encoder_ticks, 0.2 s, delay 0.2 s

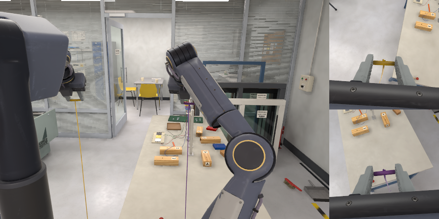R joints 11 22 70 55 107 -95 36, 535 -215 1454, 69 -14 -71, -20 -98 0, 39. L joints 14 29 87 55 93 -102 38, 536 210 1455, 70 14 -71, 20 -98 1, 39. Torso joints 581. Base. Camera -240 -184 1637, 96 7 -27, 8 -100 1
2171,2302,2841,2673,3263,969,2462,39,2209,2381,3039,2675,3107,888,2484,39,581,0,0,2048

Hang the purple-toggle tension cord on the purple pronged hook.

2169,2303,2841,2673,3262,969,2462,29,2210,2382,3039,2674,3107,889,2483,0,581,4,30,2025
